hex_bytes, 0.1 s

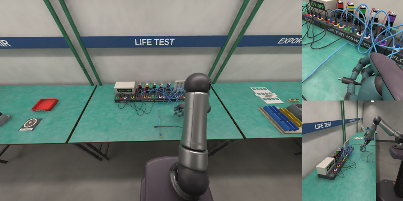R 211 713 493, -52 84 -17, -32 0 95, 2, tips 18 34 106, 20 56 108, 7 45 63, -10 43 56, -22 42 50. Base. Camera 784, 0 74 67, 100 0 0

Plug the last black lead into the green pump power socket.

80F8107F48117D37EAFFF800800800800800800800800800800800800800800800800800800
